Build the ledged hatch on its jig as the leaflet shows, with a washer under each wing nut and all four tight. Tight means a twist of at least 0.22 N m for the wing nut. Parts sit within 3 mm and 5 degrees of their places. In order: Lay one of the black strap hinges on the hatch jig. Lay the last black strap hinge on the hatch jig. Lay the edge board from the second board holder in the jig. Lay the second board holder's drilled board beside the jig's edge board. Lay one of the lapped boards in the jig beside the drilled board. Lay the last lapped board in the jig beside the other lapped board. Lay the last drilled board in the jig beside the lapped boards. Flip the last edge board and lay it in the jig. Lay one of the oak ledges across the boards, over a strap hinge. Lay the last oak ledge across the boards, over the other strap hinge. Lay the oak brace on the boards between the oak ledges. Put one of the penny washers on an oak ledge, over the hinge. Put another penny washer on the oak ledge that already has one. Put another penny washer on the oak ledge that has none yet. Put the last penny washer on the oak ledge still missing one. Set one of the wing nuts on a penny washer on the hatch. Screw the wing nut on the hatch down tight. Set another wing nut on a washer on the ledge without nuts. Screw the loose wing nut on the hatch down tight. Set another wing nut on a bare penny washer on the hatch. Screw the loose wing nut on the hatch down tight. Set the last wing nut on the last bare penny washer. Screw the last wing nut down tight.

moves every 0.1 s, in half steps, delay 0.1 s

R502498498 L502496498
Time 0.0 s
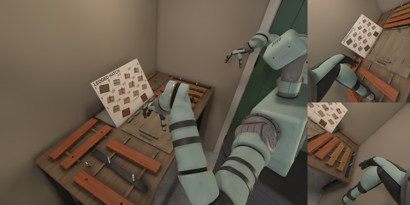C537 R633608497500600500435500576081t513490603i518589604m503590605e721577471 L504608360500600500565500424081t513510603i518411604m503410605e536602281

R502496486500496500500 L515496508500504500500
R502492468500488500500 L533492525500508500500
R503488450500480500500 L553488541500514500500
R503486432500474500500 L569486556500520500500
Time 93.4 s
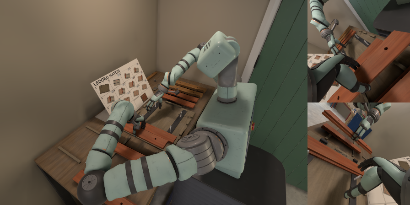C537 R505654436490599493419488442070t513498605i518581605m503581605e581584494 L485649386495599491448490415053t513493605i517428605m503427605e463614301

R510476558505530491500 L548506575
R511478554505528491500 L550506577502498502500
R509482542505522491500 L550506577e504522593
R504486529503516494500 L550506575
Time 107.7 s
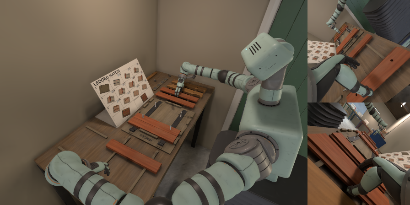C537 R552673505494599490449488415054t513508604i518574605m503574605e623627490 L453652325494599490451488414071t513502604i517419606m503419605e507608280

hold
hold
R499472494
R492446483
R480446455498500502500
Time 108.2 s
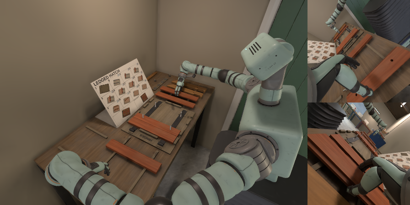C537 R551669504494599490449488415052t513508605i517573605m503573605e624626491 L452652325494599490451488414071t513502604i517419606m503419605e507608280

R467456427494500503500
R459466412492500503500
R454476407492502501500
R454480407492502501500
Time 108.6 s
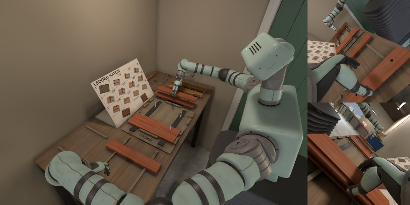C537 R543660488493599486449484416052t513508605i517573605m503573605e624625491 L453652325494599490451488414071t513502604i517419606m503419605e507608280

R454478407492500503500e469508492
R454478405492500503500e465508491
R456480405492500503500e459512486
R454478407492500503500e456512484
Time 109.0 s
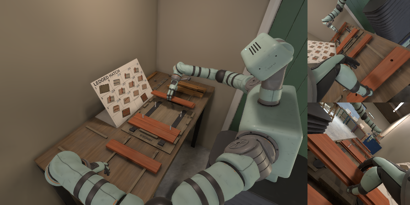C537 R533657467492598481449479417052t513508605i517573605m503573605e619626490 L452652325494599490451488414071t513502604i517419606m503419605e507608280

R454478407492502503500
R454482405491502505500
R456490409492500503500
R462518420494500503500
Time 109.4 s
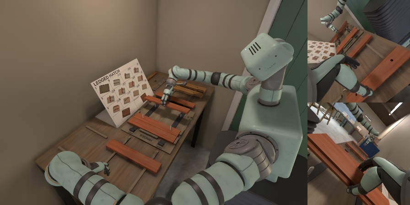C537 R522653447490596475448474418052t513508605i517573605m503573605e609629486 L452652325494599490451488414071t513502604i517419606m503419605e507608280

R470548435496500503500
R483554461
R496548487498500502500
R502528498
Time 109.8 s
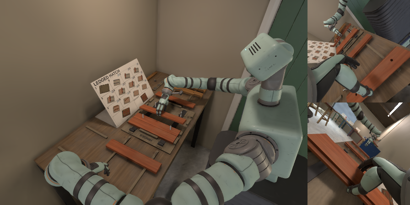C537 R516663435490595472449471419052t513508605i517573605m503573605e602636480 L452652325494599490451488414071t513502604i517419606m503419605e507608280

Rt500523496
hold
hold
R498506498
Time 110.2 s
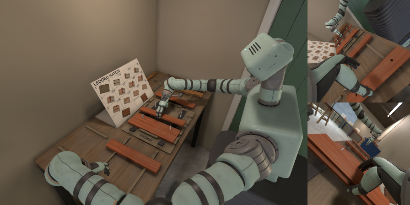C537 R516665435489595472449470419052t513508604i517573605m503573605e602638479 L452652325494599490451488414071t513502604i517419606m503419605e507608280

R497514496500498500500
R496512497
R496506499502500500500
R500502502502500502500
